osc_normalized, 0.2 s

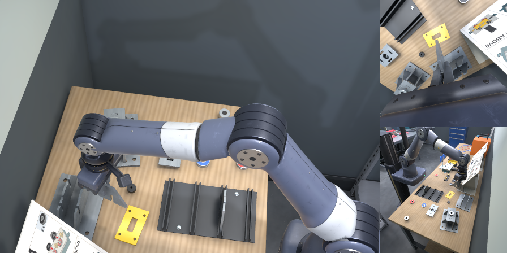R 622 -66 985, -1 0 -100, 33 94 0, 6. Base. Camera 413 516 2092, 2 -58 -81, -99 -11 6

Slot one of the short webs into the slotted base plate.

[0.247, 0.034, -0.011, 0.008, 0.006, 0.220, 1.00, 0.000, 0.000, 0.000]
